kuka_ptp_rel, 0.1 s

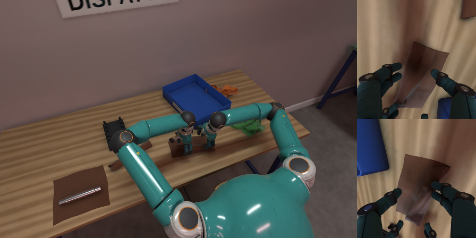R joints 102 51 -64 120 73 -93 -99, 477 -57 67, 33 5 -94, -93 -14 -34, 61, tips 0 -39 146, 12 38 147, -12 39 147. L joints 126 52 -93 108 -82 76 89, 478 60 63, 13 2 -99, 98 12 13, 60, tips 0 39 146, 12 -38 147, -12 -39 147. Torso joints 410. Base. Camera -138 345 977, 64 -27 -72, -38 -93 1

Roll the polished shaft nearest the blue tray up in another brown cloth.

R: PTP_REL {A1 -0.22, A2 -0.24, A3 -0.34, A4 -0.44, A5 0.18, A6 -0.02, A7 -0.55}
L: PTP_REL {A1 -0.53, A2 -0.34, A3 -0.03, A4 -0.75, A5 0.94, A6 0.21, A7 0.10}
